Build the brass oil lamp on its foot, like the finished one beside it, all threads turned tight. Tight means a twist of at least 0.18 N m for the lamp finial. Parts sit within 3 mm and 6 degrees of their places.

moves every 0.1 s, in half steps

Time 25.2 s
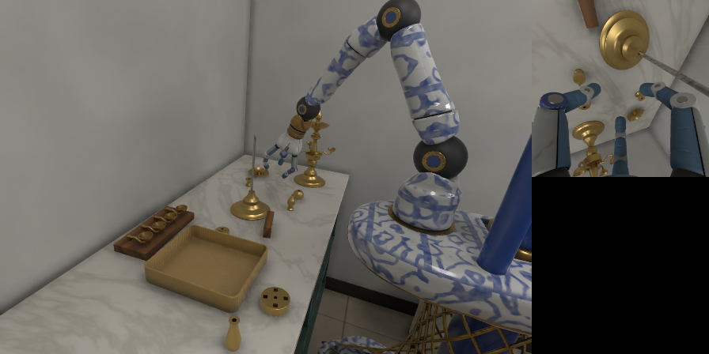C522 R520595508472592527436461566064t500460646i535520646m466520646e576476453

R570558573492516493500
R570560573491516491500
R569560571489516488500
R561556565489516488500
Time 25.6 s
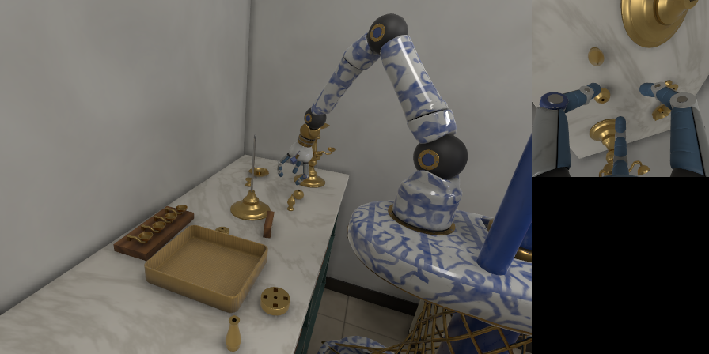C522 R534608523481596522442471576064t500460646i535520646m466520646e577483468

R554554559490514490500
R543546549493510492500
R536538540494508494500
R526530527495506496500
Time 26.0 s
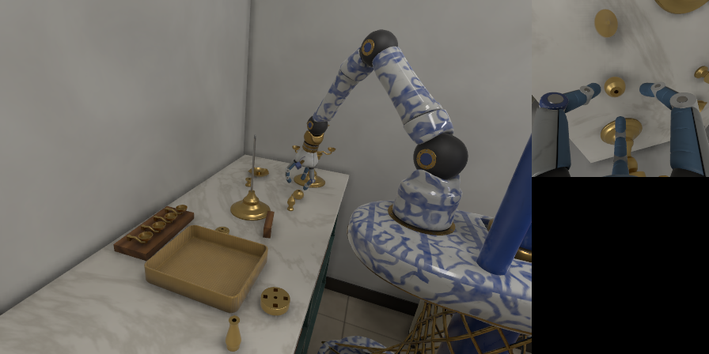C522 R543617532488598518446479582064t500460646i535520646m466520646e577491479

R516520516498504497500
R507510508
hold
hold
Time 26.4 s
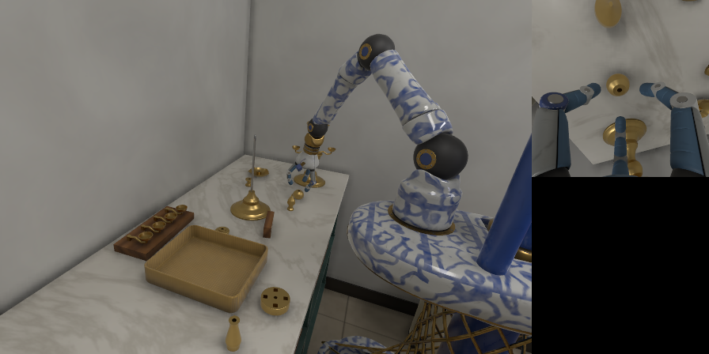C522 R545619534489598517447479582064t500460646i535520646m466520646e577494481

hold
hold
R500514500
R498528501
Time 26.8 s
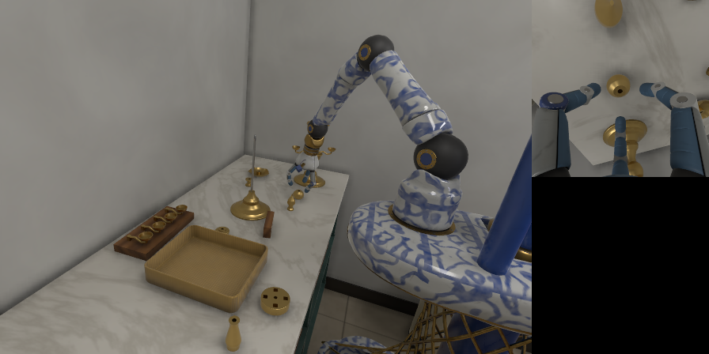C522 R545621534489598517447479582064t500460646i535520646m466520646e576494481

R497536502
R498538501
R498534501
R498530501501500502500
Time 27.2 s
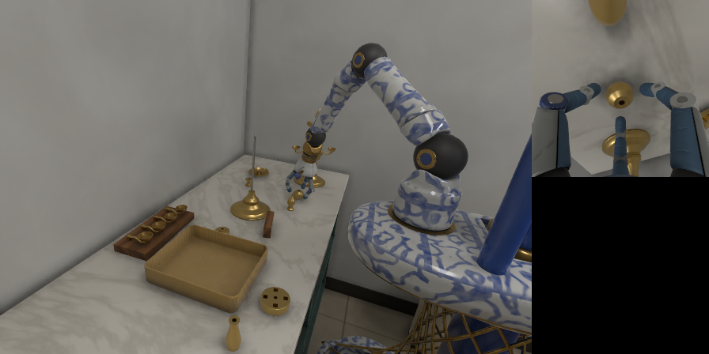C522 R544629534489598517447479582064t500460646i535520646m466520646e574499485

R500524500
R500516500
R500508500
hold
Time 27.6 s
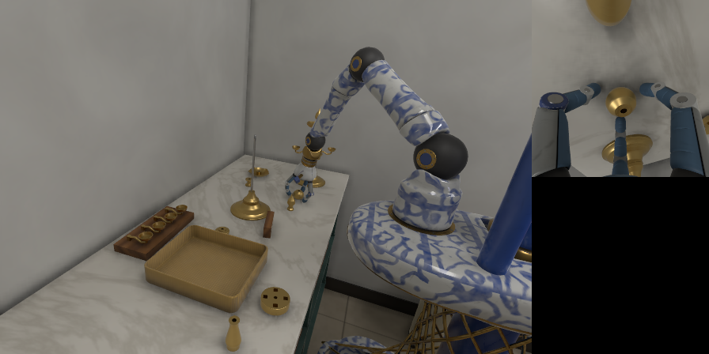C522 R544632534489598518447479582064t500460646i535520646m466520646e573502486

hold
Rt500503500i498499500m502499500
Rt500505500i496498500m504497500
hold
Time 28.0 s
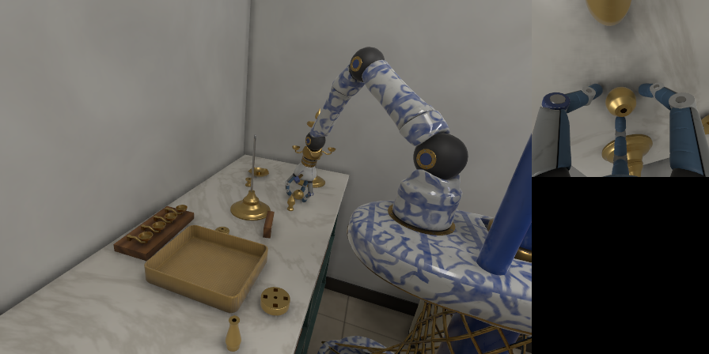C522 R544632534489598518447479582058t500463646i532519646m468519646e573502486

Rt500505500i496498500m504498500
Rt500505500i496498500m504498500
Rt500505500i496498500m504498500
Rt500505500i496498500m504498500
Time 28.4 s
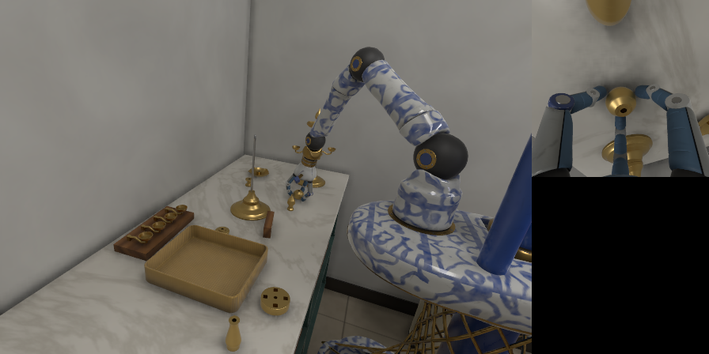C522 R544632534489598518447479582047t500470646i528516646m472516646e573502486

Rt500505500i496498500m504498500
Rt500505500i496498500m504498500
Rt500499500i501500500m504498500
Rt500509497i488493496m511493496
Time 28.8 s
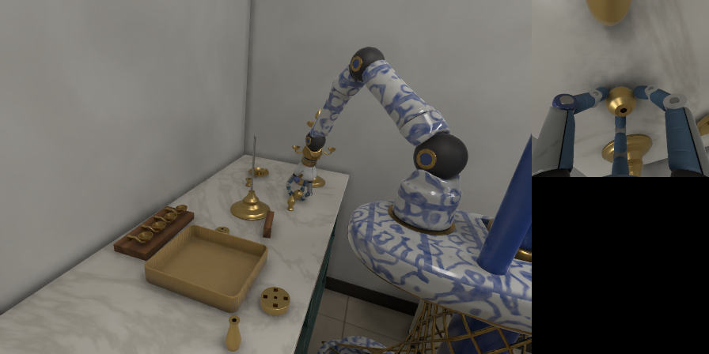C522 R544632534489598518447479582043t500472647i527516647m475515647e573502486

Rt500519492i476486488m523486488
R500500500t500527487i467481480m531482480
hold
hold
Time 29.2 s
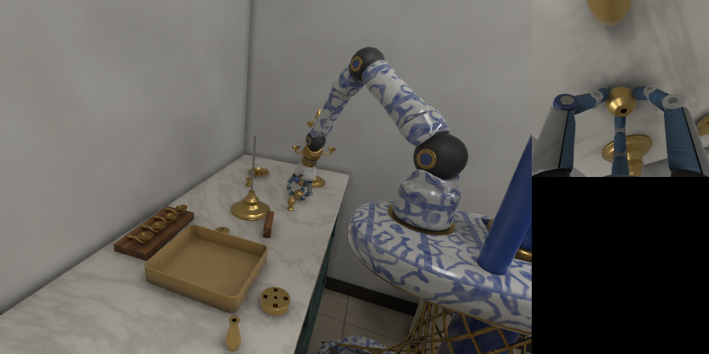C522 R544632534489598518447479582038t500474646i525514646m476513646e574502486

R500480500
R497460499i469482481
R490440494500498500500
R478424489501496502500
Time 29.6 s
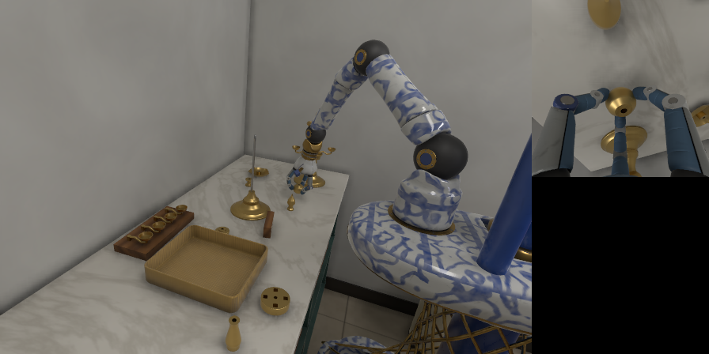C522 R543623534488598518447479582038t500475646i525514646m476513646e575497483

R463410482504492503500
R451402477504490503500
R442400473504488503500
R437400473504488503500
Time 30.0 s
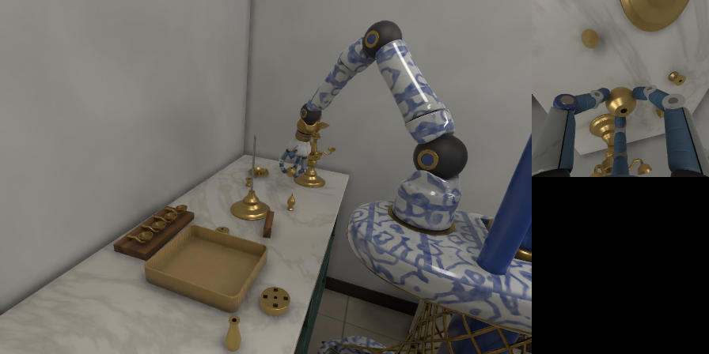C522 R532603529485597520441475577038t500475646i525514646m476513646e576486472

R436402471504486503500
R435404470504486503500
R432406469501488502500
R431406470500488500500
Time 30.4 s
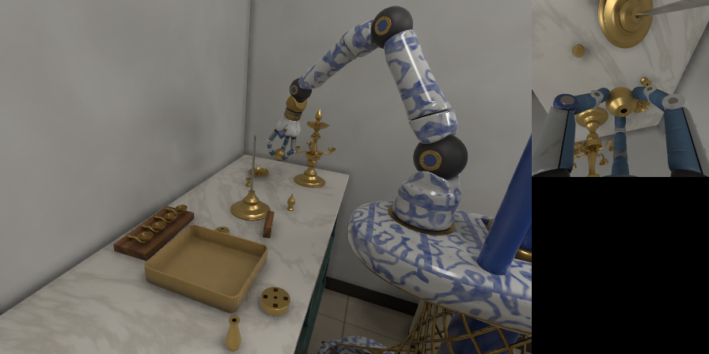C522 R518583523482596520435473571038t500475646i525514646m476513646e577479462

R432406472496488497500
R432406472495488496500
R435414474495488496500
R441422476495488496500m531484482
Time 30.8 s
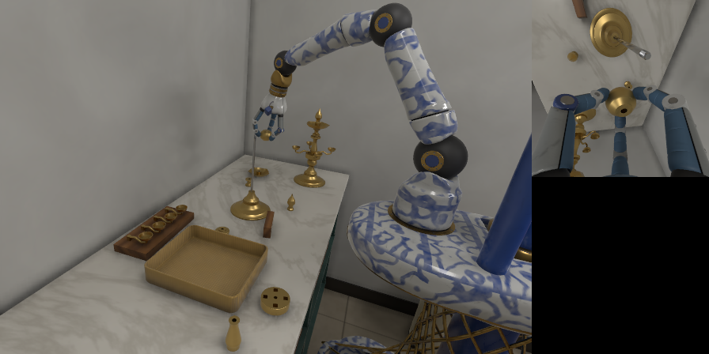C522 R504565517483597515428477565038t500475646i525514646m476513646e574479458

R450432480496492497500
R461444483497494499500
R474460489
R483472494
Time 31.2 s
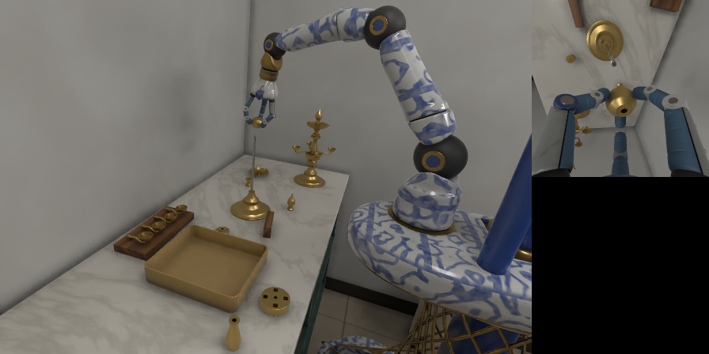C522 R496554514484598513425479563038t500475646i525514646m477514646e571480458

R491486496
hold
hold
hold
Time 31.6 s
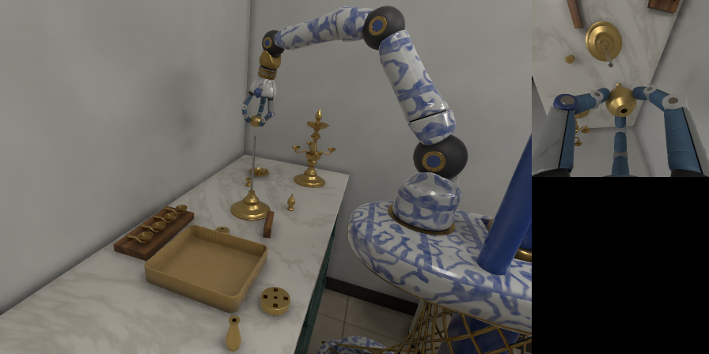C522 R495554513484598513425479563038t500475646i525514646m477514646e570480457

R502500483503500501500
R503502464
R504504450504500503500
R503506452504500503500
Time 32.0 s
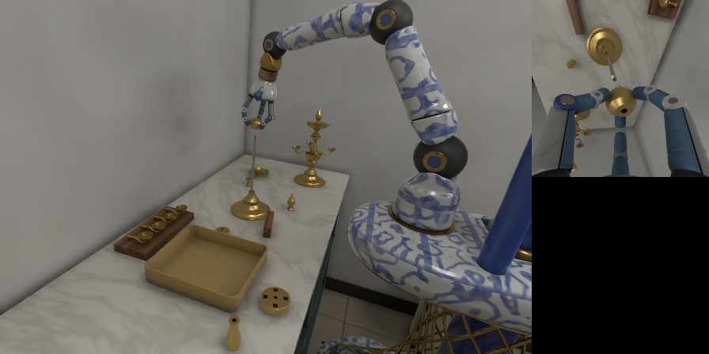C522 R496555506482597515425477562038t500475646i525514646m477514646e572478453

R502508467
R501510481
R501510493500500500500
R501506497
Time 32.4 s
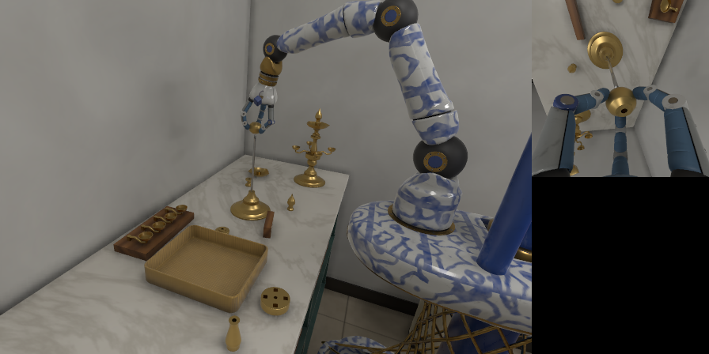C522 R496557502482597516425476562038t500475646i525514646m477514646e574476451

R502506499
R502508499
R501508502
R500508500
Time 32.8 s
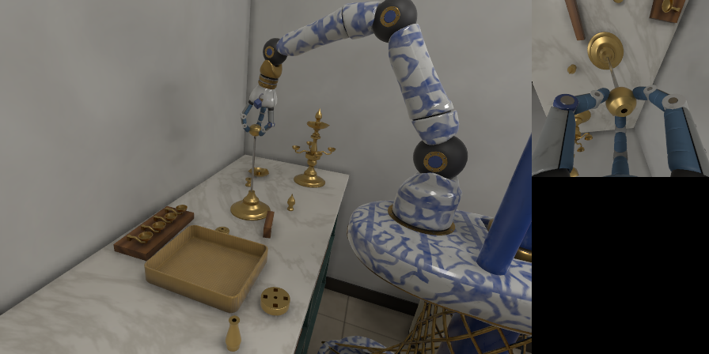C522 R496559502482597516425476562038t500475646i525514646m477514646e573476451

hold
hold
hold
hold
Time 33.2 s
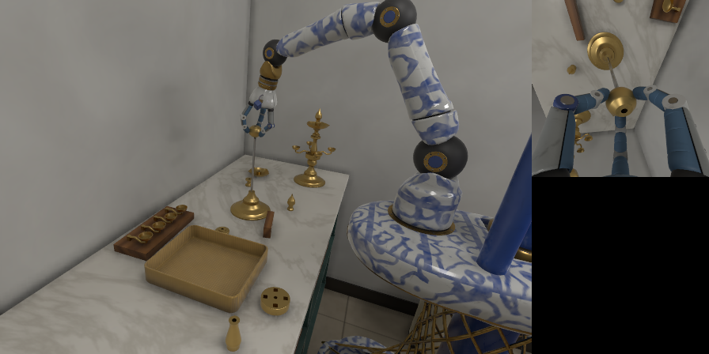C522 R496560502482597516425476562038t500475646i525514646m477514646e573476451

hold
R500516500t500521490i472484484m528486484
R500536500t500519492i475486487m525488487
R501548502t500517492i476487488m523489488
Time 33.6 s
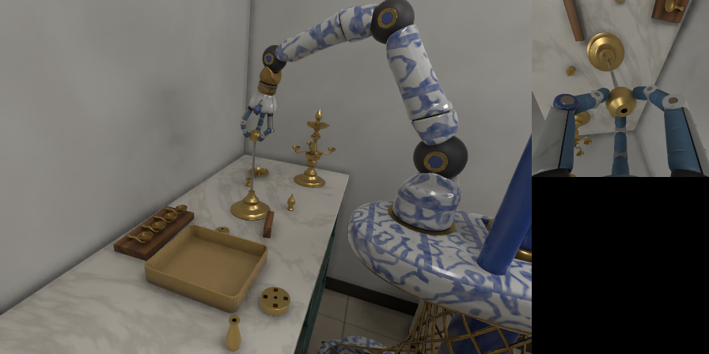C522 R496565502482597516425476562038t500475646i525514646m477514646e572477452

R503548501501500502500t500516493i478488489m522489489
R503544498507500508500t500515494i479489490m521490490e503500505
R503538498512500514500m520491491
R507536496518500520500i480489491m519491491
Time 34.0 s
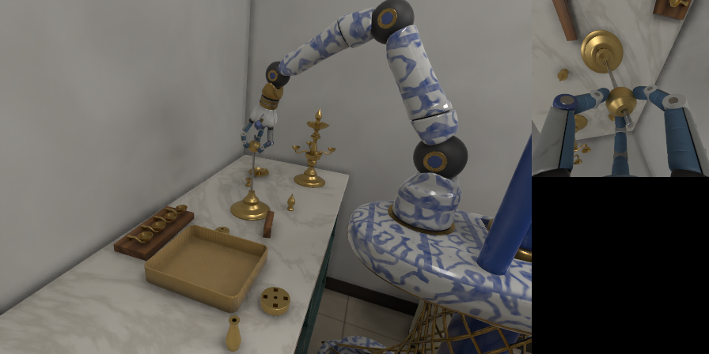C522 R496574502476595522427467561039t500475646i525514646m477514646e572477452

R507538496521500525500t500514494i480490491
R507540496520500523500t500513495
R506540494516500521500
R503544496508500510500t500511496
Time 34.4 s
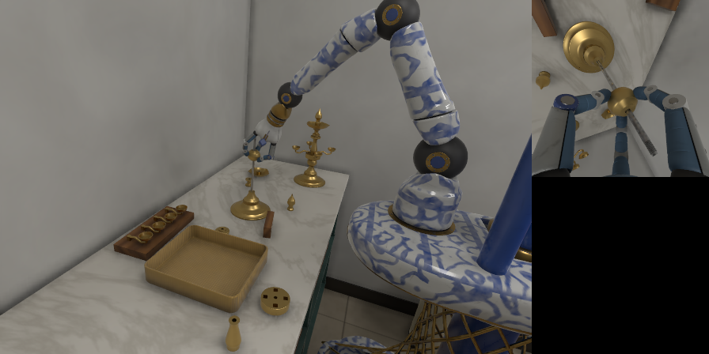C522 R497582502462586533434450556037t500477644i525515646m477516646e573475448

R500552500500498500500
R498564501497500495500
R498568501496500493500
R498570501
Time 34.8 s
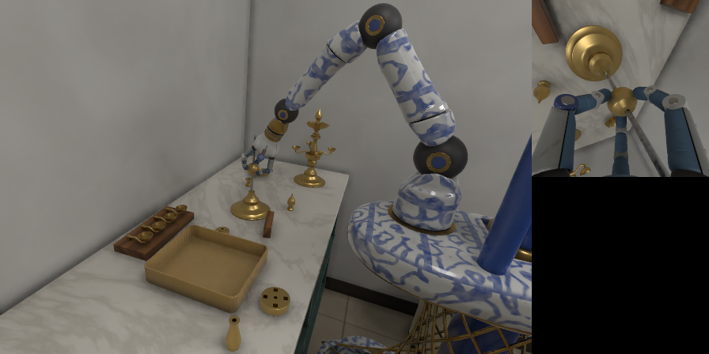C522 R497596502465589530432454557038t500476645i525515646m477515646e566480451

R501568502
R502560499
R502552499
R502538499
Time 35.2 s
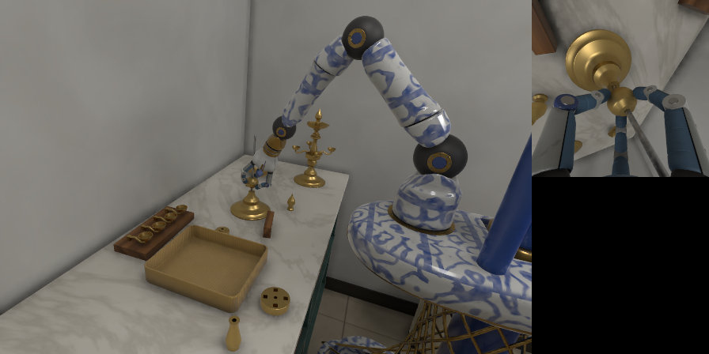C522 R497608502465589530432454557038t500476645i525515646m477515646e558487453

R502524499
R500516500
R500512500
R502506499t500510496i480491491
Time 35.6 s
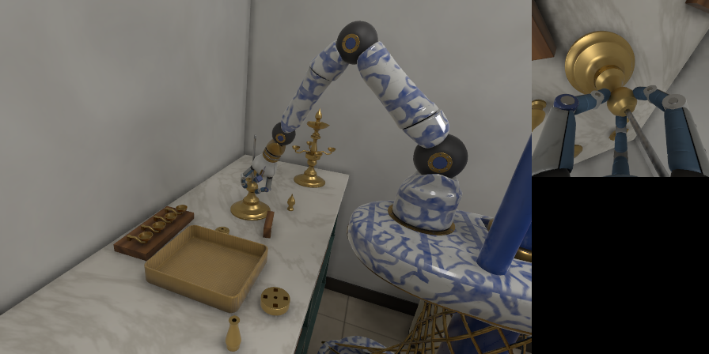C522 R497612502465589531432454557038t500476645i525515646m477515646e555490454

hold
hold
hold
R500498500
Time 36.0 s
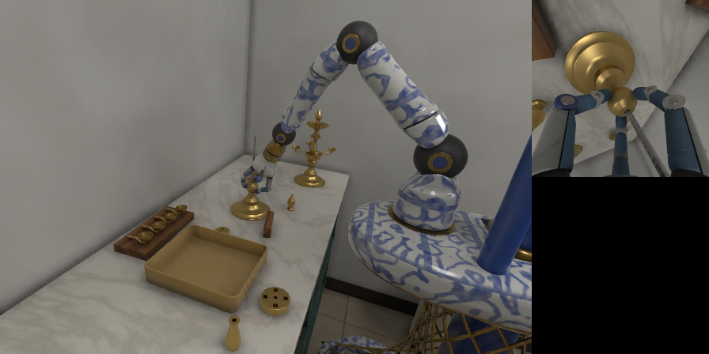C522 R497612502465589531432454557038t500476645i524515646m477515646e555490454

hold
hold
hold
hold
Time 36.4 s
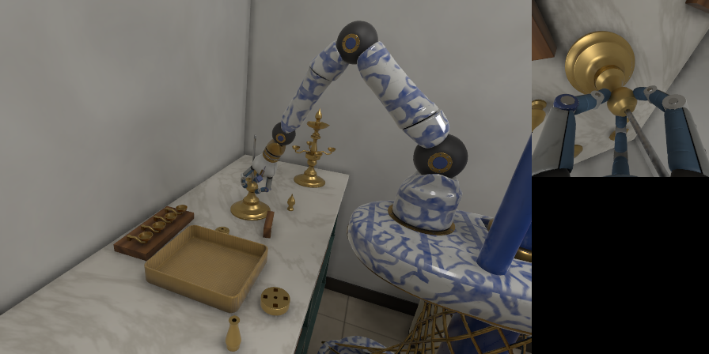C522 R497612502465589531432454557038t500476645i524515646m476515646e555490454

hold
hold
hold
Rt500507498i485493494m514493494
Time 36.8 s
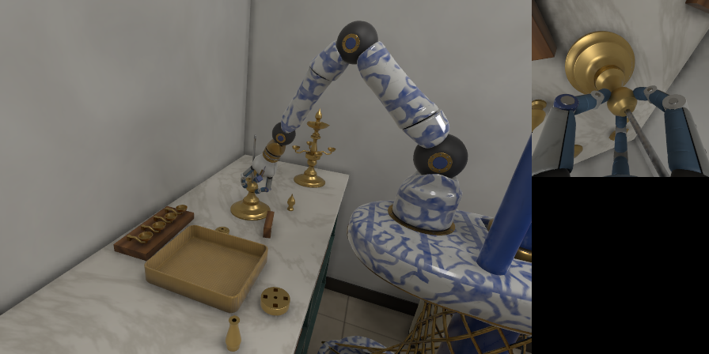C522 R497612502465589531432454557038t500476645i524515646m476515646e555490453

Rt500502500i496498499m504498499
Rt500499500i501500500m499500500
R500500500i501501500m499501500
Rt500498500i501501500m499501500
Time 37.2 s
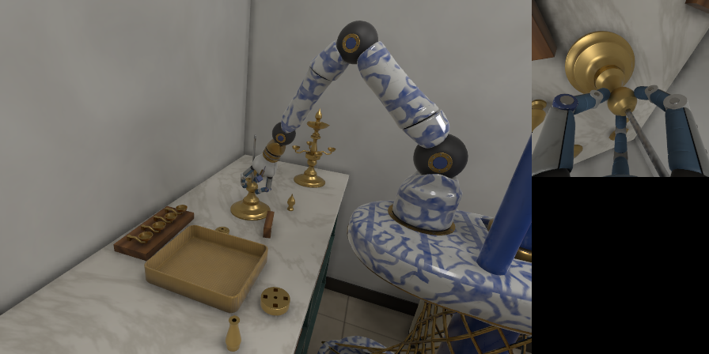C522 R497612502465589531432454556042t500475645i526516647m474516646e555490453

Rt500498500i502501500m499501500
Rt500492500i505503500m495503500
Rt500487501i509505500m491505500
Ri507503500m492504500
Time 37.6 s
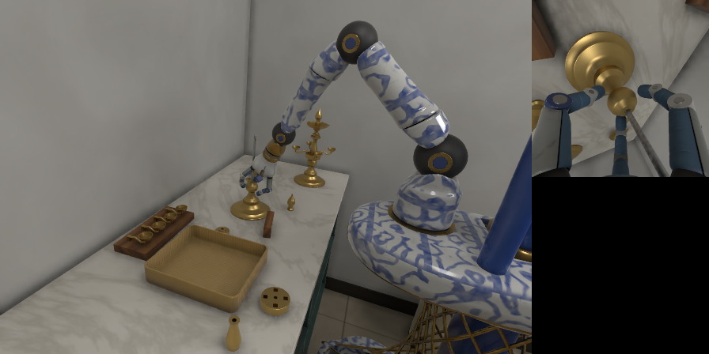C522 R497612502465589531432454556058t500464646i532520647m468519647e555490453

Rt500493501m495502500
Rt500497500
Ri501500500
Rt500499500
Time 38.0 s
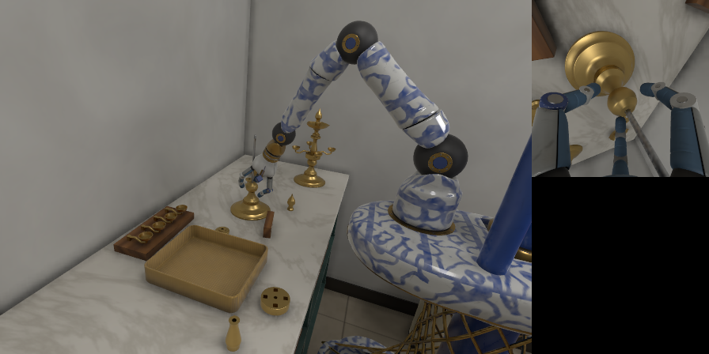C522 R497612502465589531432454556065t500460646i535520647m465521647e555490453

hold
hold
R507486496
R515474490
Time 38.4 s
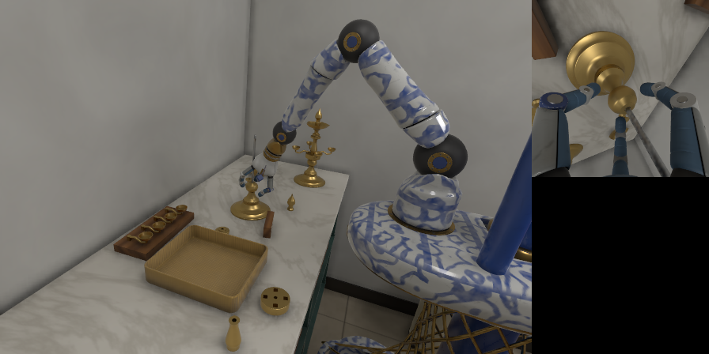C522 R498610501465588531432453556065t500459647i535520647m465521647e555489453

R525462479
R533460473t500497500i502501500m497501500
R535464472t500492500i507504500m492504500
R530470472t500488500i510506500m490506500
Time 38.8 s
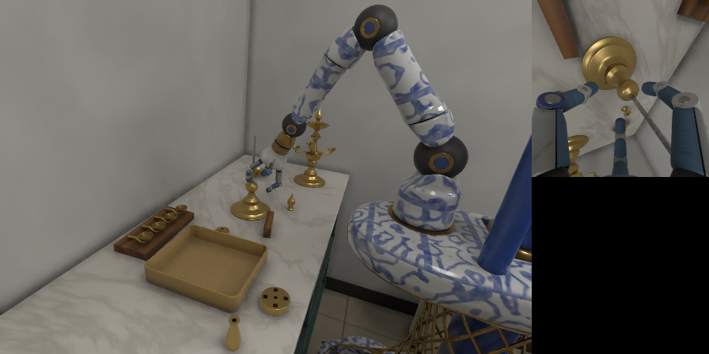C522 R504602496465588531432453556075t500454647i539523647m460523647e562482448

R524482464498496497500t500491500m492505500
R518494454497492495500i505503500
R516502434496486493500
R519504414495482491500
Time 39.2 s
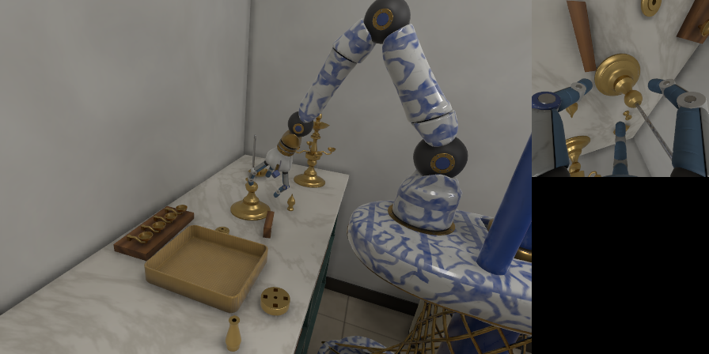C522 R508601484466590527426457552089t500447647i545526647m455526647e566478443

R521504397494478490500
R520504388491474489500
R521500385490472487500
R520498384490472487500
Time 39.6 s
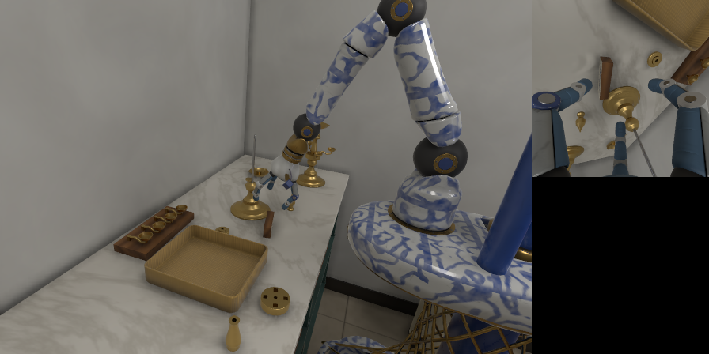C522 R513602460470594516415466539090t500447647i546526647m454527647e570474436

R519498382492470486500
R517502383493468488500
R516508384493468488500
R514516385496470489500
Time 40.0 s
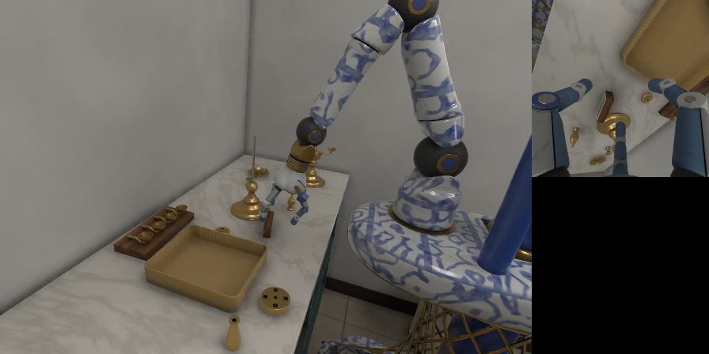C522 R517603436475597506405475520090t500447647i546526647m454527647e573472430

R514526385497470490500
R514534385497470490500
R511540389498472492500
R511544391499474494500
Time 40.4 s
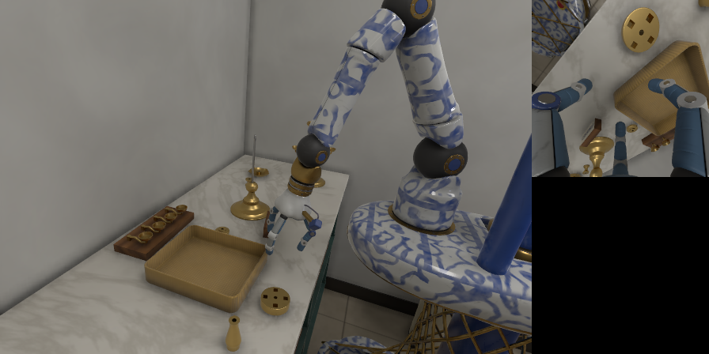C522 R519610412481598501402481500090t500447647i546526647m454527647e567475420

R511546400499476494500
R509544413498478497500
R507538430498482497500
R506532444499486498500
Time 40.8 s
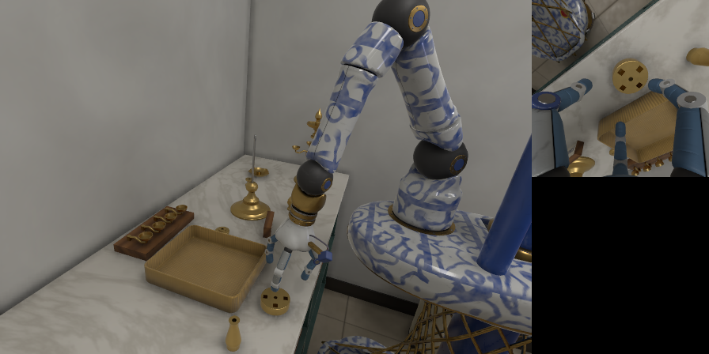C522 R521619395484599498402484486090t500447647i546526647m454527647e560481408

R504526461499492498500
R503522476497494499500
R501512490
hold
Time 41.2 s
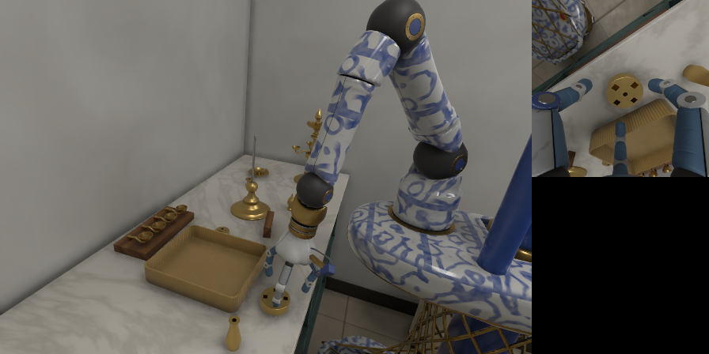C522 R522623390485599497403484482090t500447647i546526647m454527647e557485404

hold
hold
R498514501
R497530502
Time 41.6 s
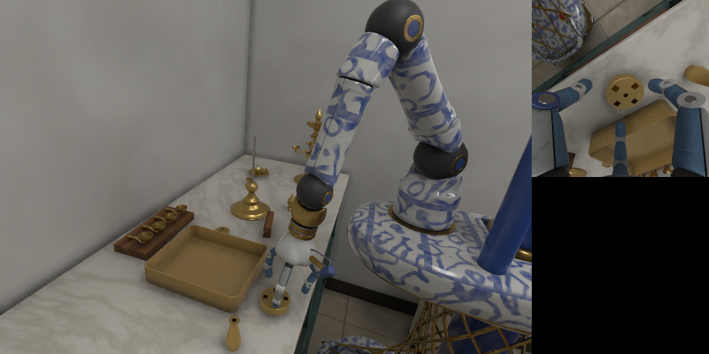C522 R521625391485599497403484483090t500447647i546526647m454527647e557486403

R497536502503500501500
R499534503
R501526502
R499518503
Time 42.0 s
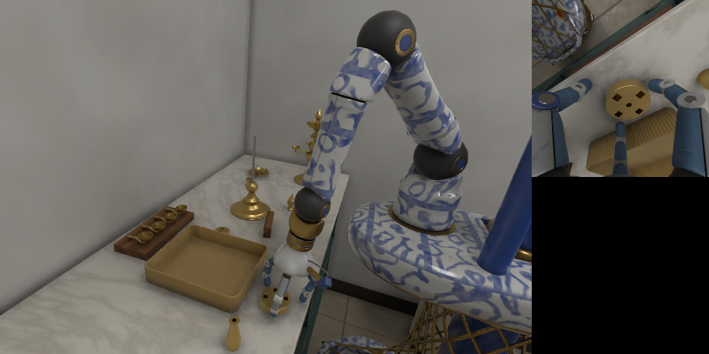C522 R521631391484599498403484482090t500447647i546526647m454527647e553491399

R498510501
hold
hold
hold
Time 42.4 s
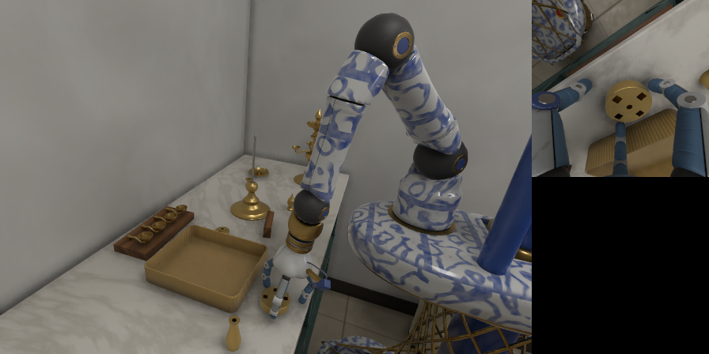C522 R521632391484599498403484482090t500447647i546526647m454527647e552492398

Rt500505500i496498500m504497500
hold
Rt500505500i496498500m504497500
Rt500505500i496497500m504498500
